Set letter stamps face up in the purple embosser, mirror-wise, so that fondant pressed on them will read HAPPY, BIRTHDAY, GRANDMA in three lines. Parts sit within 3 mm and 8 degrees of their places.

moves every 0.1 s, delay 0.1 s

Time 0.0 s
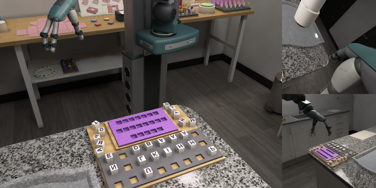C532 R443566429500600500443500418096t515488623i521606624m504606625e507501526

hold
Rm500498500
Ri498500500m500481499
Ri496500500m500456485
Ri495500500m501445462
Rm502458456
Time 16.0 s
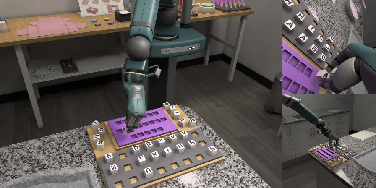C532 R493622397466594501522509403007t515531624i515562626m507544569e516515489

R526505514488486511500
R514505506494492506500
R506502502498497502500
hold
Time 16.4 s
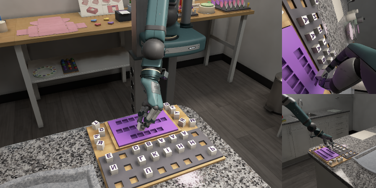C532 R501623401455587480539499408007t515531624i515562626m507544569e521510494

hold
R500507500499499501500
R501513500498498502500
R501514500499498502500
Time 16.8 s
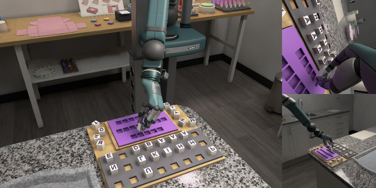C532 R501625401454586479539499408007t515531624i515562626m507544569e521510494

R500509500
R500505501
R500504502
R500504500504501498500
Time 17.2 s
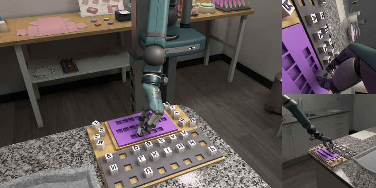C532 R501628401453586478541499409007t515531624i515562626m507544569e521512492

R499504497509502497500
R498503496510502496500
R497502496509502497500
R496502496509502497500
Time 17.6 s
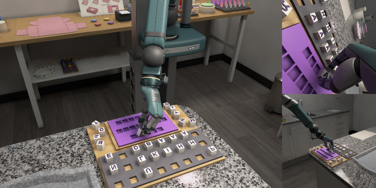C532 R501629400456589488538507408006t515531624i515562626m507544569e520513490

R496502495509502497500
R497502496506501498500t499503500i501495499
hold
hold
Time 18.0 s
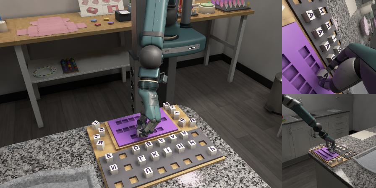C532 R500630399459591498537515408007t515530624i516561625m507544569e520515488

R500500500500500500500
R500500500t500503499i500497499
Rt500501500i500499500
Rt500499500i500501500
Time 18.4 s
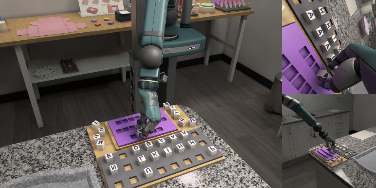C532 R500630399459591499537515408007t515530625i516561625m507544568e520515488

Rt500497500i500503500
Rt500495500i500505500
Rt500495500i499507500m500500502
Rt500498500i499507500
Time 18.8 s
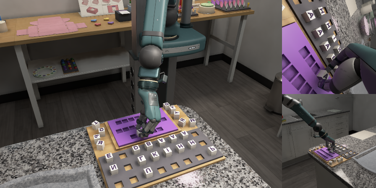C532 R500630399459591498537515408012t515526625i516564625m507544568e520515488

Ri499506500m500501503
Ri500505500m500500502
Rt500501500i500501500m500500502
Ri500498500m499500502
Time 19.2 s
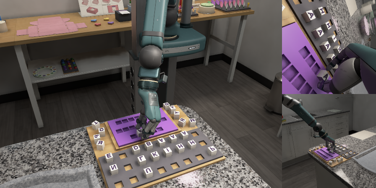C532 R500630399459591499537515408017t515525625i515571625m507544572e520515488

R500499500
R500497500i500498500m500500502
R500490500
R500484499m500500501
R498486492497500500500
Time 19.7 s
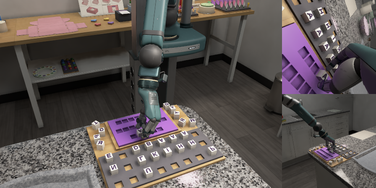C532 R500629399459591499537515408015t515526625i515569625m506544574e520515489

R496492483495500501500
R494499473492501501500
R493502466490501501500
R494505469490500502500
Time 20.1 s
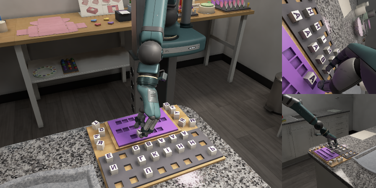C532 R499624393458590493536510407015t515526625i515568625m506544574e520515488

R496505476492500502500
R498504487
hold
hold
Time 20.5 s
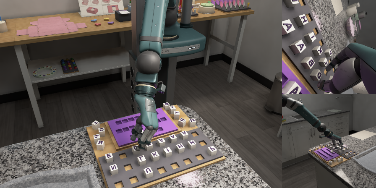C532 R497626383457589484536501407015t515526625i515568625m506544574e519521483

hold
R501506500499499501500
R501512500499498502500
R501514501499498502500
R500511501
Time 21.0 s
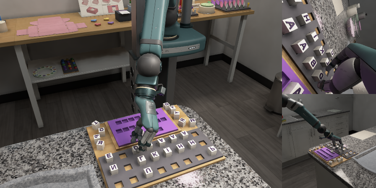C532 R497629382456588482537500407015t515526625i515568625m506544574e519522482

R500506501
hold
hold
Rt500506500i500495500
hold
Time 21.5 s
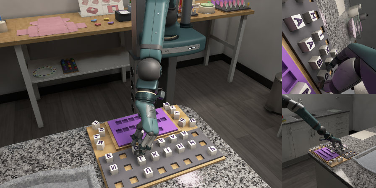C532 R497631383455587481538500407015t515526625i515568625m506544574e518523481

Rt500506500i500495500
Rt500506500i500495500
Rt500501500i500495500
Rt500502499i500498499
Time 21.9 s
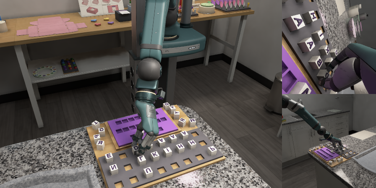C532 R497631383455587481538500407007t515531625i515563626m506544574e518523481

Rt501506498i501496498m500500498
Rm500500497
R500497500i501496499
R500491500m500500497
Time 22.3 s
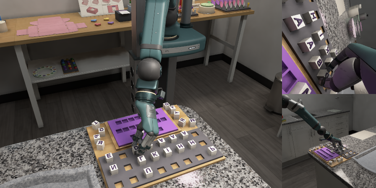C532 R497631383455587481538500407006t515532625i516562625m506544573e518523481

R500484500
R500478500
R502479506499500500500i500495499m500500498
R506484516498500500500
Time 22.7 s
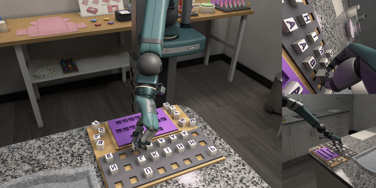C532 R497626383455587481538500407006t515532625i516563625m506544570e519520483

R512490531496500500500
R517493545494500499500
R519497554492500499500
R520502557491500499500
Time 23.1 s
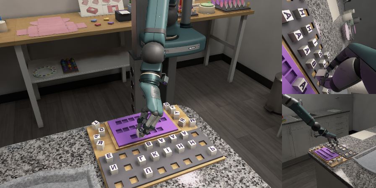C532 R501621394455586476538494408006t515532625i515562625m506544568e521512492

R518506551493500499500
R514508540495500499500
R509507525497500499500
R504504511
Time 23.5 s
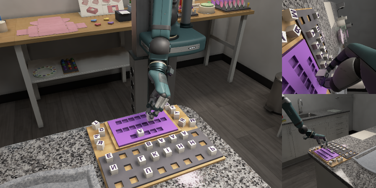C532 R509622414456584467538484409006t515532625i515562625m506544568e524505501

R501502502500500500500
hold
R499500500
R500503501499500500500
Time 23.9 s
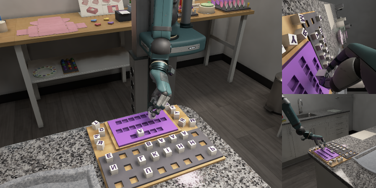C532 R510623416457583466538483409006t515532625i515562625m506544568e524505501

R500511501497500501500
R500515501
R500512501
R500506501499500500500
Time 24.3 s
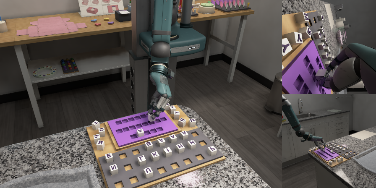C532 R510627417456582464538481410006t515532625i515562625m506544568e524507498

R500503502
R500503500504500500500
R499503497511500498500
R499503495515500498500
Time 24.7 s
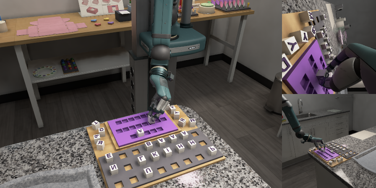C532 R510629417456583464538481410006t515532625i515563625m506544568e523508496

R499502495513500498500
R500502497509500498500
hold
hold
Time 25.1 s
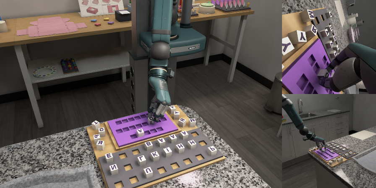C532 R509630416458589479538496408006t515532625i515562625m506544568e524507497

R500500500500500500500
hold
Rt500503499i501497499
Rt499500500i500499500
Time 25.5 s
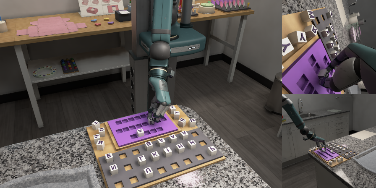C532 R509630416459589480538497407006t515532625i515563625m506544568e524507497

Rt500498500i500502500
Rt500496500i499504500
Rt501494500i500506500m500500502
Rt500495500i500504500m500499503
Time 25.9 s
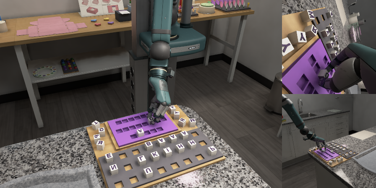C532 R509630416459589480538497407009t515530625i515564626m506544568e524507497

Rt500497500m500499504
hold
Rm500500502
Rm500501502
R500499500i500499500
R500498500
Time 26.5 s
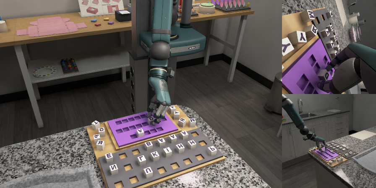C532 R509630416459589480538497407015t515526625i515568626m506543573e524507497

R500495500
R500489500
R503486496
R507488489501500498500
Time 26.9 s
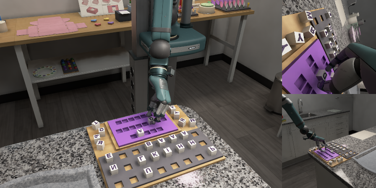C532 R509628416459589480538497407015t515525625i515568626m506544574e524506499

R514493480502500497500
R520495471503499496500
R525498466504499495500
R527501464504500494500
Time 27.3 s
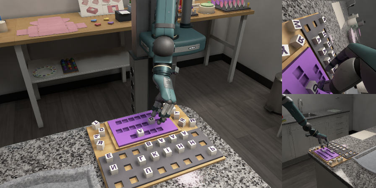C532 R514624409462591482538498408015t515525625i515568626m506544574e526507498

R525504468503500495500
R520505475502500496500
R513504485
R506502493
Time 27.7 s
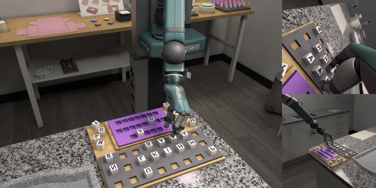C532 R524626396468594487538500408015t515525625i515568626m506544574e529512490

hold
hold
hold
R501506501
R501512501
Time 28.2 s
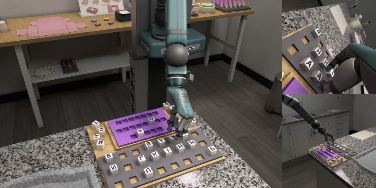C532 R525626394469594487538500408015t515525625i515568626m506544574e529514489

R500514500
R500510500t500506500i500494500
R500505500
Rt500506500i500494500
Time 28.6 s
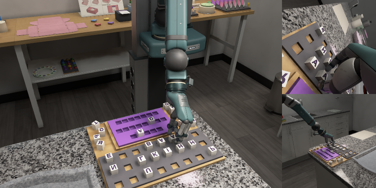C532 R526631394469594487538500408014t515526625i515567626m506544574e529516487

Rt500505500i500494500
Rt500501499i500498499
Rt501504498i501495498m500500498
Rm500500497
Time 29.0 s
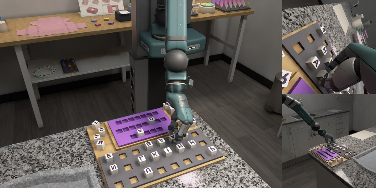C532 R526631394469594487538500408007t515531625i515562626m506544574e529516486

R500494500t501506499i501495499
R500488500t500506499m500500497
R500480500
R499477502
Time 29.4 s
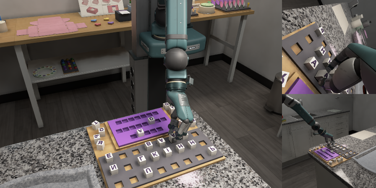C532 R526629394469594487538500408006t515531624i516561626m506544571e529515488

R496480512498500501500
R492487525495499502500m500500498
R488492541492499504500
R484495553490499505500
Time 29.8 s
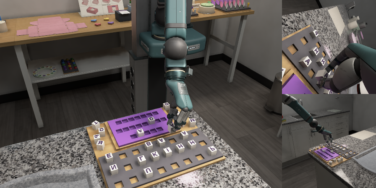C532 R524622399468593484539497408006t515531624i516561626m507544569e529509494

R482500560489499506500
R482504559489499507500
R485508548492500506500
R488509534494501505500
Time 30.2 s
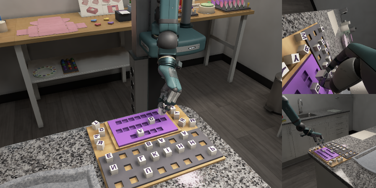C532 R518621421461587469541486410006t515531624i516561626m507544568e527501507

R492506518
hold
hold
hold
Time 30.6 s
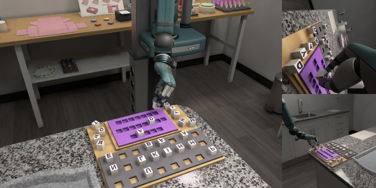C532 R514623430457583465541483410006t515531624i516561626m507544568e526501508

R500500500
hold
R500504500
R500510500500501499500
R500513499
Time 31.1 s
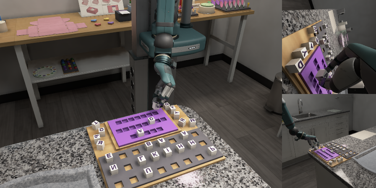C532 R514624430457583465541483410006t515531624i516561626m507544568e526501507

R500511500
R500507501
R500504502
R500503501503500499500
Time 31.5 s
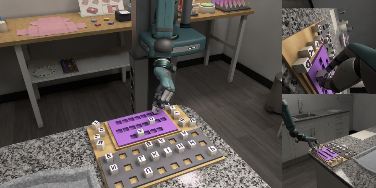C532 R514628430458584465540483410006t515531624i516561626m507544568e525503503

R500502499507501498500
R499502497510502497500
R499502497509502497500
R499502497509501498500
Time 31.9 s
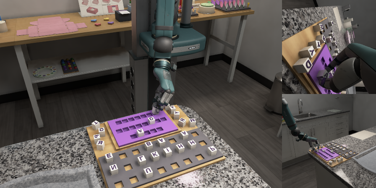C532 R514629430460588474538490408006t515532624i516562626m507544568e525503504

R498502496509501499500
R498502497508500499500
R499501498
hold
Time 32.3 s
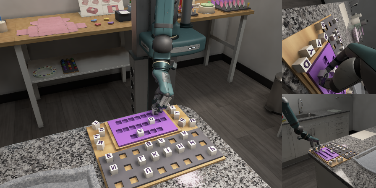C532 R514630429461591484537500407006t515532624i516562626m507544568e525503504

hold
R500500500t501503500i500495499
Rt500501500i500498500
Rt500499500i500501500
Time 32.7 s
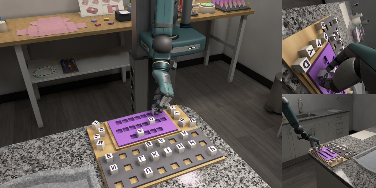C532 R514630429461591485537500407007t515531625i515561626m507544568e525503504

Rt500497500i500504500
Rt500495500i500506500
Rt500495500i500506500m500500502
Rt500498500
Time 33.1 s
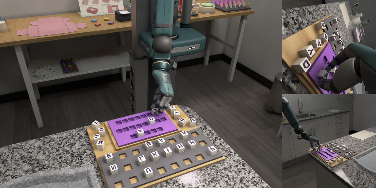C532 R514630429461591484537500407013t515527625i516566626m507544568e525503504

Ri499501499m500500502
Rm500500502
Rm500500502
Rm500500502
Rm500500502
hold
R500499500m500500502
R500497500
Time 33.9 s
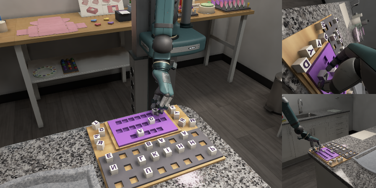C532 R514630429461591484537500407015t515526625i515568625m507544573e525503504

R500492500
R499487498
R495488489500501500500
R489492478500501501500
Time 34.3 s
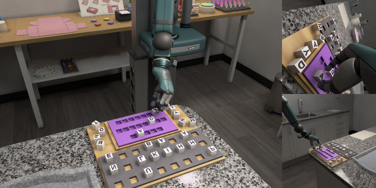C532 R513626428461591484537500407015t515526625i515568625m507544574e526501506

R483494465501501502500
R478494456
R475494449501501502500
R473495445501500503500
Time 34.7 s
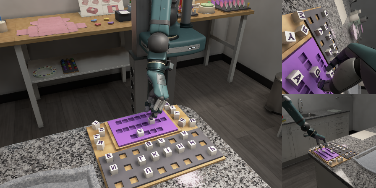C532 R506624413459590486536502407015t515526625i515568625m507544574e523504502

R473497444501499503500
R473499444501499503500
R473501444500499503500
R473503445500499503500
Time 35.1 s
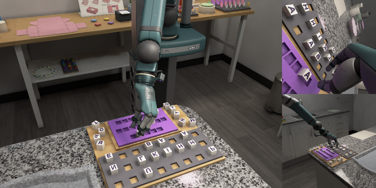C532 R495623391456589488536506407015t515526625i515568625m507544574e519514490

R474505447500499502500
R477506452500499502500
R481507460500499502500
R485506469500499502500
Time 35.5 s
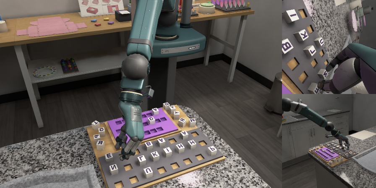C532 R485625370453588489537508407015t515526625i515568625m507544574e514529477

R491503482
hold
hold
hold
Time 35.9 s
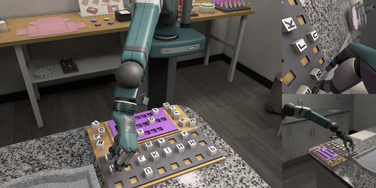C532 R481626364452587489537509408015t515526625i515568625m507544574e512538472

R501507500
R501514500499499501500
R501516500
R500511500t500506499i500496500
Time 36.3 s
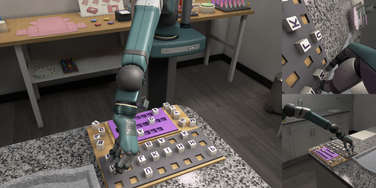C532 R482629364451586488538509408015t515526625i515568625m507544574e512539472

R500506500
Rt500506500i500496500
Ri500496500
Rt500498500i500496500
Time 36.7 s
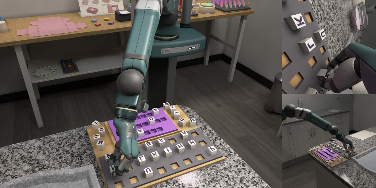C532 R482631364451586488538508408008t515531624i515564625m507544574e512541471

Ri500495500
Rt500504499i500498499
Rt501507499m500500498
Ri500499499m500500497
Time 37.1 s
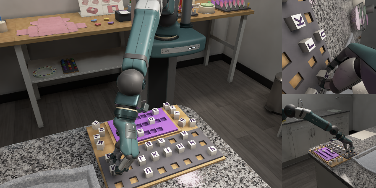C532 R482631364451586488538508408007t515531624i515562625m507544574e512541471

R500494500
R500488500i500496499m500500497
R500480500m500500497
R501477503
